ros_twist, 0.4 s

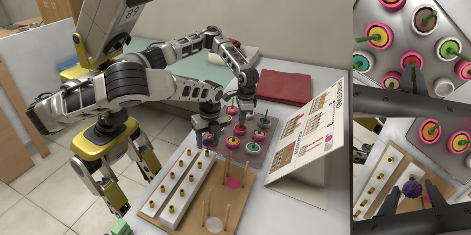R 370 115 921, 0 0 -100, 57 82 0, 54. L 395 364 868, 0 0 -100, -57 82 0, 5. Base. Camera 655 -426 1489, -49 63 -60, 81 59 -4

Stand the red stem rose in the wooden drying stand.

right_twist: {linear: {x: 0.005, y: -0.008, z: 0.096}, angular: {x: 0.29, y: 0.01, z: 0.00}}
right_gripper: {position: 0.054}
left_twist: {linear: {x: 0.003, y: -0.032, z: 0.133}, angular: {x: -0.29, y: 0.00, z: 0.00}}
left_gripper: {position: 0.002}
cmd_vel: {linear: {x: 0.000, y: 0.000}, angular: {z: 0.000}}
